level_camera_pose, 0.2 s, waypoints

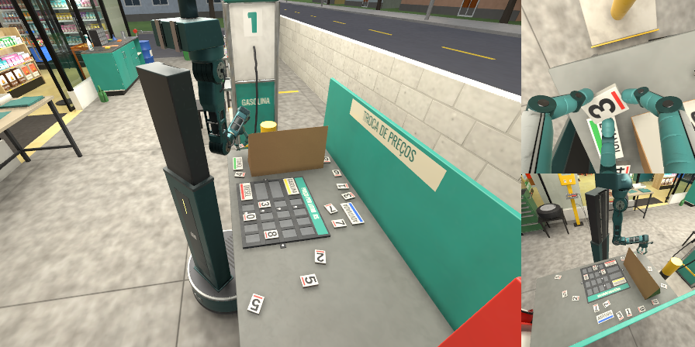R -147 761 1304, 9 99 6, 81 -4 -58, 43, tips 0 -31 152, 25 15 152, -26 15 152. Base. Camera 819, -1 60 80, 100 2 0
R463690576509599506581496442043t500500500i500500500m500500500 B500500500

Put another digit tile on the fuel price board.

R475682574524595517588486455029t500505498i495497498m506497498
